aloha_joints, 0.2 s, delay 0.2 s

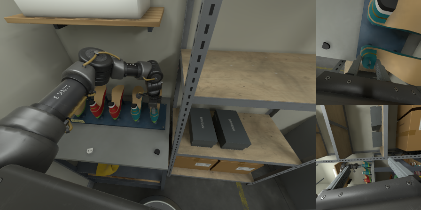R joints -47 2 -12 64 17 79 -89, 75 -215 -26, 99 9 10, 11 -11 -99, 110. L joints 92 12 -115 71 -66 6 67, 617 160 165, 6 1 -100, 99 13 6, 41. Torso joints 849. Base. Camera 128 19 744, 67 16 -73, 23 -97 0
[1.601, 0.217, -2.001, 1.233, -1.159, 0.104, 1.173, 0.37, -0.827, 0.027, -0.213, 1.119, 0.288, 1.374, -1.556, 1.00, 0.849, 0.000, 0.000, 0.000]

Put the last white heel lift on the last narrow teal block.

[1.613, 0.221, -1.996, 1.244, -1.169, 0.108, 1.178, 0.45, -0.827, 0.027, -0.212, 1.118, 0.288, 1.375, -1.555, 1.00, 0.849, 0.000, 0.000, 0.000]
